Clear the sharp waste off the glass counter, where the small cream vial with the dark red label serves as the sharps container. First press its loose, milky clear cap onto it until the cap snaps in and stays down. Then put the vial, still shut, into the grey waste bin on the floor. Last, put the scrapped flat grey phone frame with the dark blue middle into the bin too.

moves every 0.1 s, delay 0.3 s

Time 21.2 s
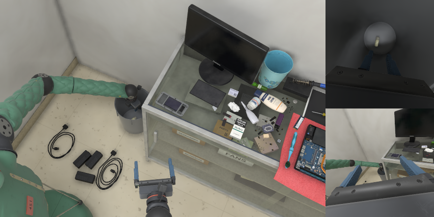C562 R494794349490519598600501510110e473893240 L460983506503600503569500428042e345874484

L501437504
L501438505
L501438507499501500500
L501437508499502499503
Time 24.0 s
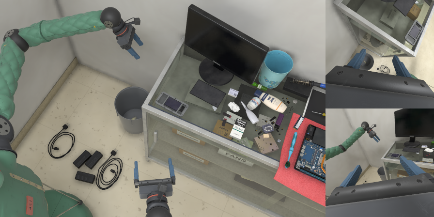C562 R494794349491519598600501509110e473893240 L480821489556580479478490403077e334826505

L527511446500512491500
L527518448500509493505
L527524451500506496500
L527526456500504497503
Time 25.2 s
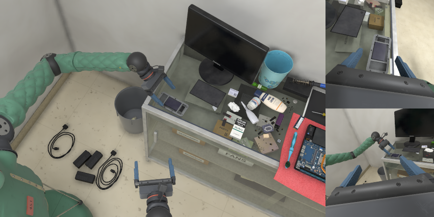C562 R494794349491519598600501509110e473893240 L512839440563567461447500415094e367854493

hold
hold
L499499499
hold
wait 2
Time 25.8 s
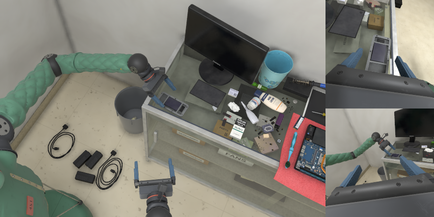C562 R494794349491519598600501509110e473893240 L512840440563567461447500415094e367854493

L504504494e509509493
L509509490
L510511489500501500500
L507509493
L504509495
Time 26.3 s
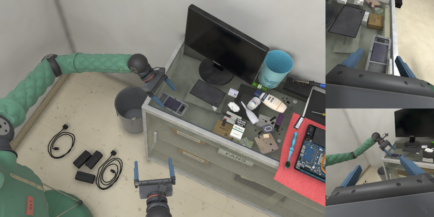C562 R494794349491519598600501509110e473893240 L513841438563567461447500415094e369856491

L503508496
L501504497
hold
hold
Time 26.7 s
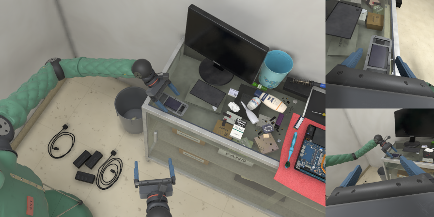C562 R494794349490519598600501510110e473893241 L516846436563567460447500415094e370858490

L499499499500500500460
L500499499500500500460
L500499499500500500460
L499499499500500500460
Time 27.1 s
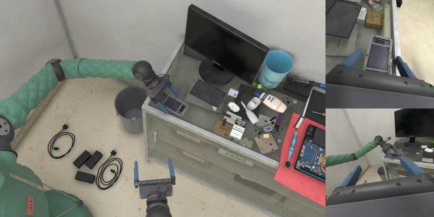C562 R494794349491519598600501509110e473893240 L516847436563567460447500416094e370859490

L499498499500500500490
L499498499500500500490
L499498499500500500490
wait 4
L493489504
L486478510
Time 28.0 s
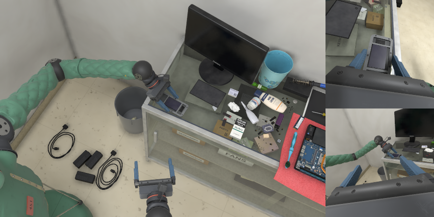C562 R494794349491519598600501509110e473893240 L516847436563567460447500416071e370859490

L479469521
L475466530
L473466538500499501500
L472467545500498502500
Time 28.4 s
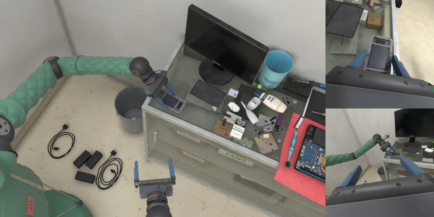C562 R494794349490519598600501510110e473893241 L511840441563567460447500415071e366854493

L472469549500496503500
L474473549500494503500
L474478551500491505500
L472483554499489507500
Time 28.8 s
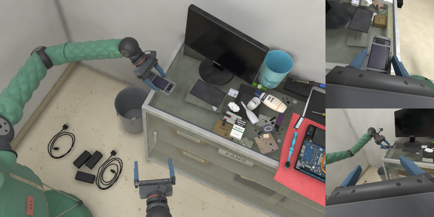C562 R494794349491519598600501509110e473893240 L499827459562568462450498414071e353843500

L473491555499485510500e474477508
L474499553500482512500e478479506
L476508548500480512500e482483504
L478516541499480512500e484486503
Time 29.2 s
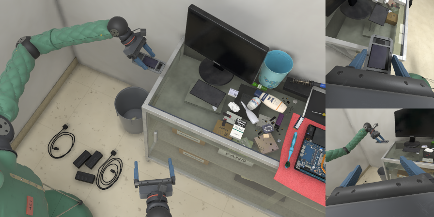C562 R494794349491519598600501509110e473893240 L487820481561574471465493407071e339831504

L481524535499479513500
L483529530500480513500
L484537526500480513500
L484542522499480513500
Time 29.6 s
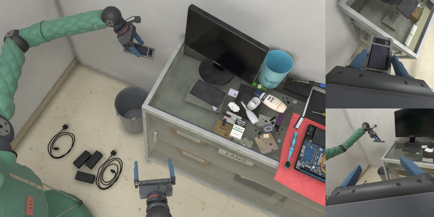C562 R494794349491519598600501509110e473893240 L478826498554583484491487401071e331824506

L485549518499480513500
L486554515499480512500
L487559511500482511500
L488559508500484510500
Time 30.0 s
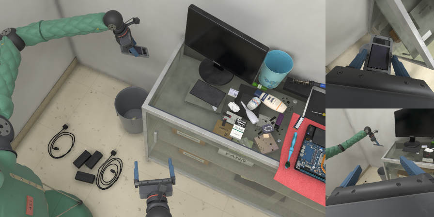C562 R494794349491519598600501509110e473893240 L470846510538593498527487405071e326822506

L490561504499485510500
L492559501499487508500
L492561499500489507500
L493560498500490506500
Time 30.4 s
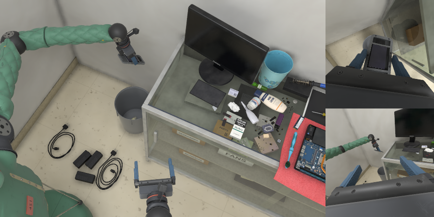C562 R494794349491519598600501509110e473893240 L466872514523597504552491415071e327828504

L494560496500492505500
L495560495500493505500
L495559493500494504500
L496560493500495503500
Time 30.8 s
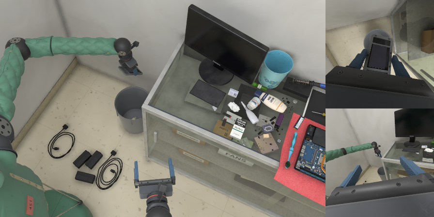C562 R494794349491519598600501509110e473893240 L463899514513599505565496424071e330837502

L496561492500496502500
L497558491501496502500
L497558490501497501500
L497559490
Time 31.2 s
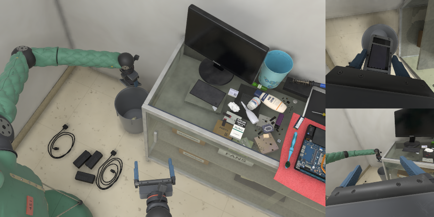C562 R494794349491519598600501509110e473893240 L461926511507600505570498429071e333849498

L498559491500499500500
L499555494
L499552497
L499553498
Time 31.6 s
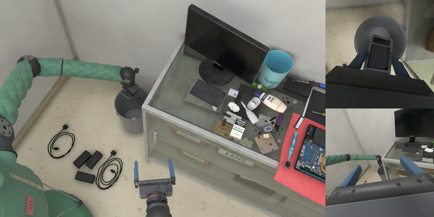C562 R494794349491519598600501509110e473893240 L461952507506600505573500431071e337861492

L500552499
L500551499
L500552500
L500552500
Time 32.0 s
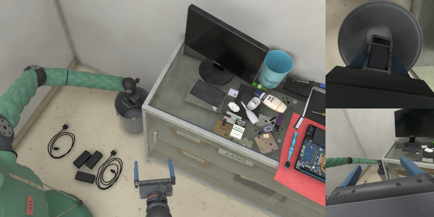C562 R494794349491519598600501509110e473893240 L460975506505600505573500431071e342872485

L500551500
L500552500
L500549500
L500547500
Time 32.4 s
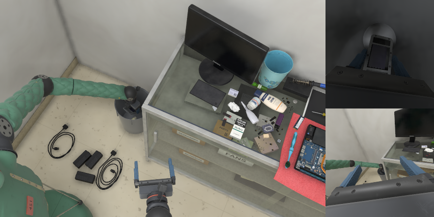C562 R494794349491519598600501509110e474893240 L460999506505600505573499431071e350883477

L500537500501500500500
L500525500
L500512500
hold
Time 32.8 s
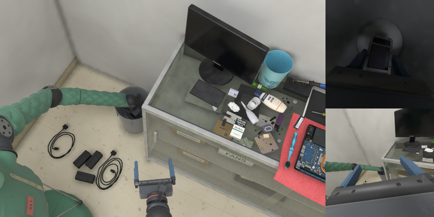C562 R494794349491519598600501509110e474893240 L460999506505600505573500431071e360891467

hold
hold
hold
hold
L500498501
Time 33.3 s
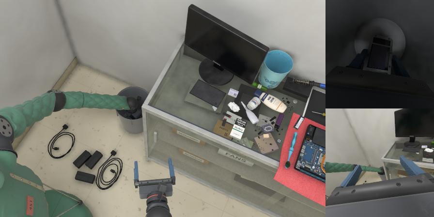C562 R494794349491519598600501509110e474893240 L461999506505600506573500431071e363893465

hold
hold
L500497500
hold
hold
L500498500500500500519
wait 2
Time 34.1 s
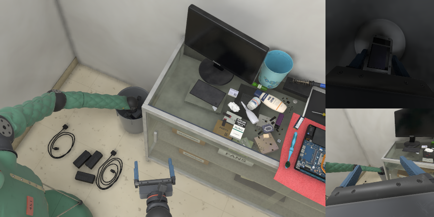C562 R494794349491519598600501509110e474893240 L461999506505600506573500431071e363893465

hold
L499491499
L499479499e492497505
L500465500
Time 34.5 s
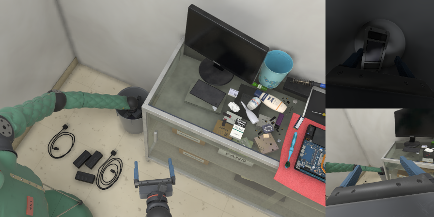C562 R494794349491519598600501509110e474893240 L461999506505600506573500431090e363893465

L501454500
L500448501
L499444500
L500442500
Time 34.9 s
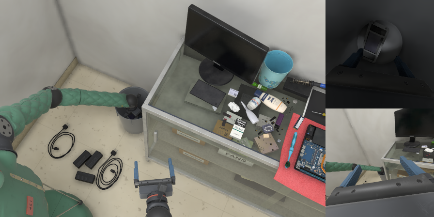C562 R494794349491519598600501509110e473893240 L461999506505600506573500431090e355888471

L500443500
L500443500
L500444499
L501444500501500499500
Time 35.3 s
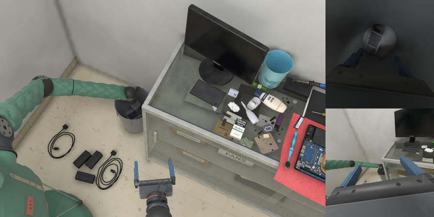C562 R494794349491519598600501509110e473893240 L461987506506600506573500431090e345878481

L501448501503500496500
L501453501506500493500
L502457502509500490500
L503465502510500490500
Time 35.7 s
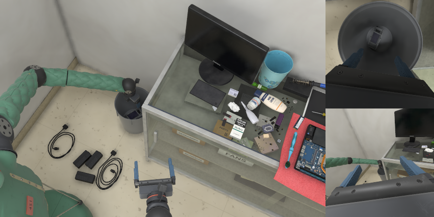C562 R494794349490519598600501510110e473893240 L461965507508599509573500431090e338867488

L503473502509500491500
L501483501506500494500
hold
hold
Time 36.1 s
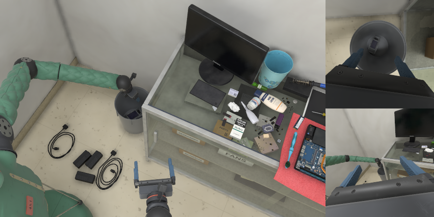C562 R494794349491519598600501509110e473893240 L462950508521595522573500431090e330859492

hold
hold
hold
hold
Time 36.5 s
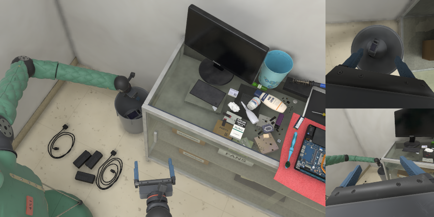C562 R494794349491519598600501509110e473893240 L462949508523594524573500431090e329858493

hold
hold
hold
hold
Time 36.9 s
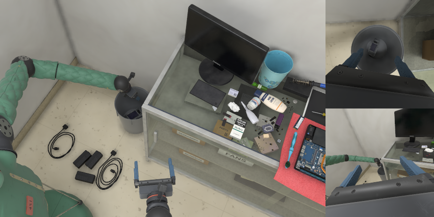C562 R494794349491519598600501509110e473893240 L462949508523594524573500431090e329858493

hold
hold
hold
hold
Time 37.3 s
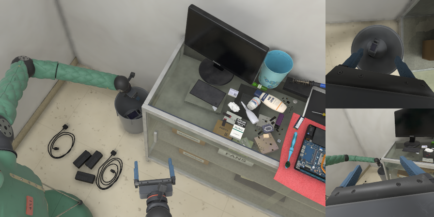C562 R494794349491519598600501509110e473893240 L462949508523594524573500431090e329858493

done
